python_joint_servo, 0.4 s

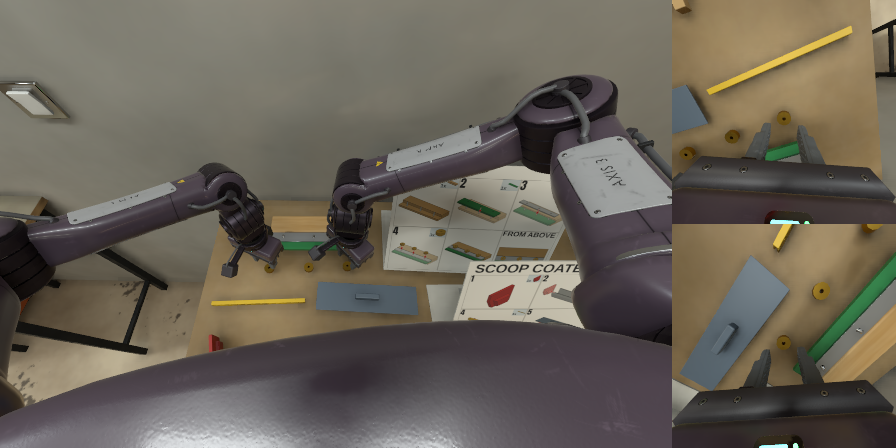R joints 82 22 -120 96 -58 -11 -139, 403 -80 906, 0 0 -100, 84 54 0, 38. L joints 62 34 -91 92 -73 -24 112, 427 128 906, 0 0 -100, 55 84 0, 37. Torso joints 889. Base. Head -8 60. Camera 122 -9 1583, 49 -7 -87, -14 -99 0
right.servo_j([1.435, 0.377, -2.092, 1.683, -1.013, -0.193, -2.426])
right.gripper.move(0.038)
left.servo_j([1.085, 0.592, -1.590, 1.605, -1.276, -0.415, 1.947])
left.gripper.move(0.037)
torso.move(0.889)
base.move(0.000, 0.000, 0.000)
head.move(-0.142, 1.048)

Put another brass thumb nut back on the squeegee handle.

right.servo_j([1.360, 0.339, -2.129, 1.584, -0.941, -0.213, -2.479])
left.servo_j([1.026, 0.562, -1.619, 1.511, -1.180, -0.439, 1.867])
head.move(-0.144, 1.047)
